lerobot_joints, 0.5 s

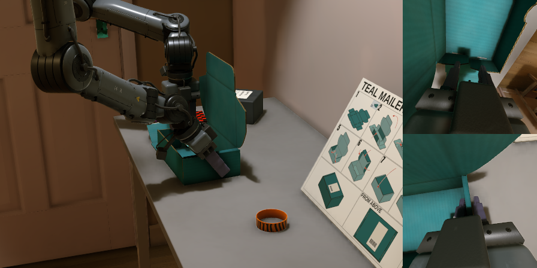R joints -3 12 -44 75 26 -38 21, 417 -125 29, 57 -5 -82, 4 -100 9, 19. L joints 18 16 -43 74 -64 -63 13, 384 104 76, 0 0 -100, -100 -3 0, 45. Torso joints 728. Base. Camera -63 -1580 706, 27 90 -36, 95 -30 -4
{"right_j1.pos": -3.2, "right_j2.pos": 11.8, "right_j3.pos": -44.2, "right_j4.pos": 75.3, "right_j5.pos": 26.4, "right_j6.pos": -38.3, "right_j7.pos": 21.0, "right_grip.pos": 21, "left_j1.pos": 18.5, "left_j2.pos": 15.6, "left_j3.pos": -43.0, "left_j4.pos": 74.0, "left_j5.pos": -64.3, "left_j6.pos": -63.2, "left_j7.pos": 13.1, "left_grip.pos": 48, "t1.pos": 727.9, "forward.pos": 0.0, "left.pos": 0.0, "turn_left.pos": 0.0}

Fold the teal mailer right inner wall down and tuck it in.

{"right_j1.pos": -3.4, "right_j2.pos": 11.8, "right_j3.pos": -45.1, "right_j4.pos": 75.2, "right_j5.pos": 28.4, "right_j6.pos": -36.9, "right_j7.pos": 20.6, "right_grip.pos": 21, "left_j1.pos": 18.3, "left_j2.pos": 16.0, "left_j3.pos": -44.5, "left_j4.pos": 73.3, "left_j5.pos": -61.5, "left_j6.pos": -62.3, "left_j7.pos": 11.7, "left_grip.pos": 49, "t1.pos": 727.9, "forward.pos": 0.0, "left.pos": 0.0, "turn_left.pos": 0.0}
